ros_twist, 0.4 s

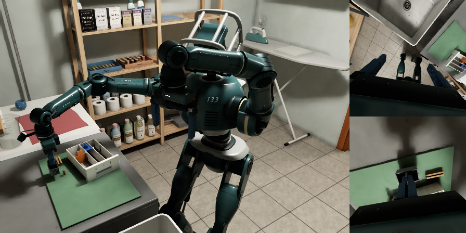R 566 -432 88, 0 -1 -100, -39 -92 0, 3. L 494 139 406, 0 0 -100, 0 -100 0, 110. Base. Camera 1072 559 824, -72 -51 -47, -58 81 -1

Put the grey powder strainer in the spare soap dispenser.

right_twist: {linear: {x: -0.141, y: -0.005, z: 0.123}, angular: {x: 0.00, y: 0.00, z: 0.11}}
right_gripper: {position: 0.000}
left_twist: {linear: {x: 0.000, y: 0.000, z: 0.000}, angular: {x: 0.00, y: 0.00, z: 0.00}}
left_gripper: {position: 0.110}
cmd_vel: {linear: {x: 0.000, y: 0.000}, angular: {z: 0.000}}
